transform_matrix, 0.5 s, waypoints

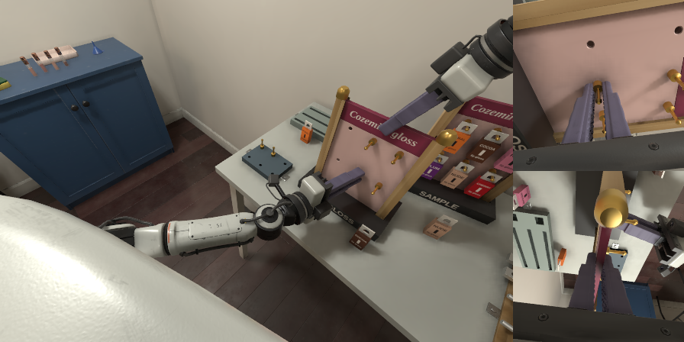R 593 -28 271, 13 40 -91, -95 30 0, 9. L 576 -13 122, 85 -53 -1, 0 -1 100, 13. Base. Head 28 49. Camera 138 37 558, 58 31 -75, 47 -88 0
right matrix: -0.274 -0.952 0.133 0.593 -0.864 0.305 0.401 -0.028 -0.423 -0.004 -0.906 0.271; gripper: 0.009
left matrix: 0.531 0.003 0.848 0.576 0.848 -0.007 -0.531 -0.013 0.005 1.000 -0.006 0.122; gripper: 0.013
base: 0.000 0.000 0.000
head: 0.488 0.854

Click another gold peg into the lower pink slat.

right matrix: -0.275 -0.953 0.127 0.592 -0.863 0.303 0.403 -0.026 -0.423 0.001 -0.906 0.271; gripper: 0.000
left matrix: 0.531 0.002 0.847 0.586 0.847 -0.007 -0.531 -0.017 0.005 1.000 -0.005 0.123; gripper: 0.000
